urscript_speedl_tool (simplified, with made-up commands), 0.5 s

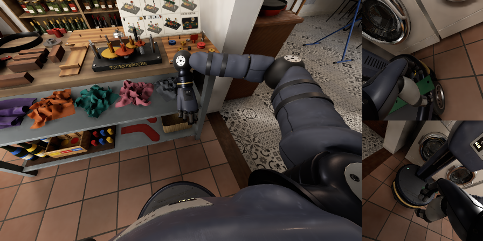R 39 437 324, -2 100 -1, 20 -1 -98, 23, tips 15 28 125, 24 66 125, 6 65 125, -10 40 66, -21 39 60. L -273 800 -216, 1 100 -2, -61 2 79, 43, tips 15 -7 124, 15 -86 126, 6 -44 74, -10 -40 66, -21 -39 60. Base. Camera 1125, 0 82 58, 100 0 0

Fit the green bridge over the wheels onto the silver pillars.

right: speedl(in_tool([0.000, 0.000, 0.000, 0.00, 0.00, 0.00]), a=5)
right: rq_move(196)
right: set_thumb([0.000, 0.000, 0.000])
right: set_index([0.000, 0.000, 0.000])
right: set_middle([0.000, 0.000, 0.000])
right: set_ring([0.000, 0.000, 0.000])
right: set_little([0.000, 0.000, 0.000])
left: speedl(in_tool([-0.004, -0.034, 0.021, 0.00, 0.00, 0.00]), a=5)
left: rq_move(141)
left: set_thumb([0.000, 0.000, 0.000])
left: set_index([0.000, 0.000, 0.000])
left: set_middle([0.000, 0.000, 0.000])
left: set_ring([0.000, 0.000, 0.000])
left: set_little([0.000, 0.000, 0.000])
set_base([0.000, 0.000, 0.000])
